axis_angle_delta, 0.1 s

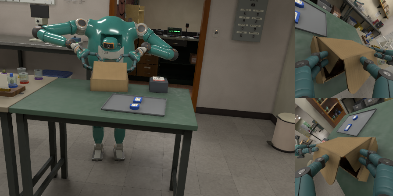R 472 -100 973, 51 73 -45, 49 -68 -55, 75, tips 0 -46 146, 12 47 147, -12 45 147. L 475 83 969, 55 -68 -48, -41 -72 56, 78, tips 0 49 145, 12 -47 146, -12 -47 147. Base. Camera 2216 6 1334, -94 14 -32, 12 99 7

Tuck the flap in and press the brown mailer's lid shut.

right position: 0.5 -0.1 1.0; rotation: -0.64 -0.55 0.53 12.3; gripper: 7.7; thumb: 0.0 -0.1 0.0; index: 0.0 0.0 0.0; middle: 0.0 0.1 0.0
left position: 0.0 0.0 -0.1; rotation: -0.10 0.95 0.29 0.1; gripper: 6.3; thumb: 0.0 -0.3 0.0; index: 0.0 0.0 0.0; middle: 0.0 0.3 0.0
base: 0.0 0.0 0.0
